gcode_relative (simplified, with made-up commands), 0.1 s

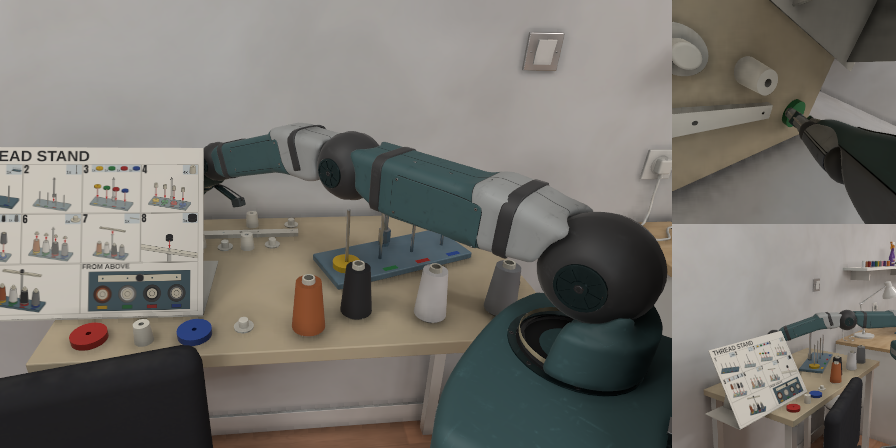R 921 -126 854, 61 -67 -43, 53 74 -40, 30, tips 57 104 74, 27 144 97, 4 153 102. Base. Camera 22 497 1309, 54 -72 -44, -79 -61 3

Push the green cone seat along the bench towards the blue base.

G91 G1 X1.6 Y0.3 Z-1.0 A-0.6 B-0.1 C0.5 S29.9
M100 (thumb) 1.7 -0.4 0.0
